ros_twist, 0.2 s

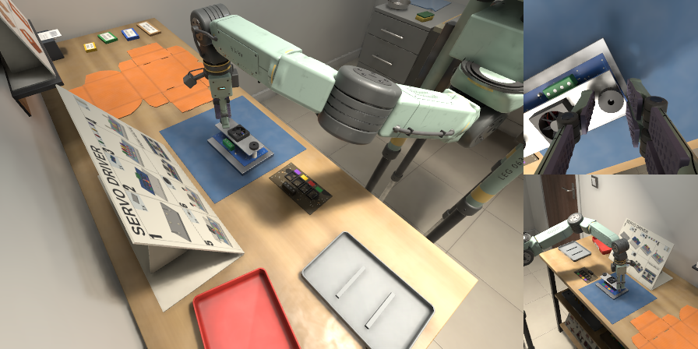R 599 -435 82, 0 0 -100, -39 -92 0, 33. Base. Camera 870 101 564, -38 -50 -78, -80 60 1

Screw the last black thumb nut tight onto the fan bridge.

twist: {linear: {x: 0.001, y: 0.002, z: 0.003}, angular: {x: 0.00, y: 0.00, z: 2.03}}
gripper: {position: 0.034}
cmd_vel: {linear: {x: 0.000, y: 0.000}, angular: {z: 0.00}}
